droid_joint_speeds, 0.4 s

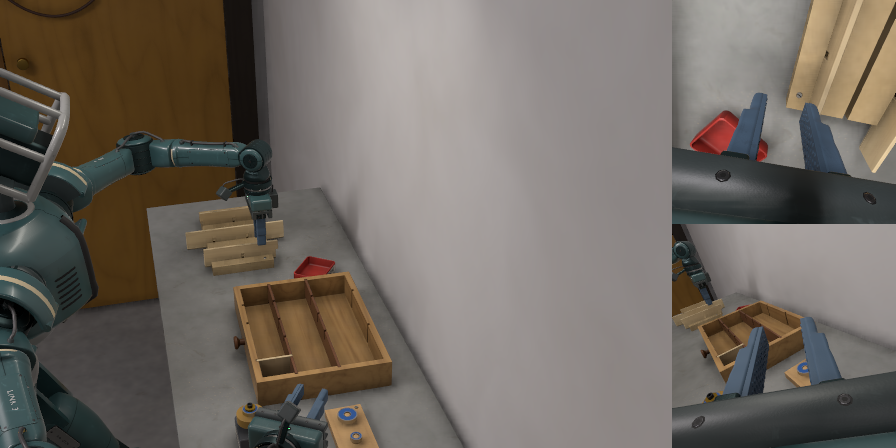R joints 59 71 -66 75 -4 63 -98, 542 -334 208, 42 91 0, 91 -42 0, 30. L joints 79 65 -74 90 86 -96 32, 477 394 98, 0 -1 -100, -14 99 -1, 30. Torso joints 367. Base. Camera 477 -1400 1096, 9 87 -48, 99 -11 -1

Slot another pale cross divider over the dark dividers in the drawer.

[0.00, 0.00, 0.00, 0.00, 0.00, 0.00, 0.00, 0.73, -0.06, 0.09, 0.01, -0.15, -0.02, 0.06, -0.24, 0.72, 0.000, 0.000, 0.000, 0.000]
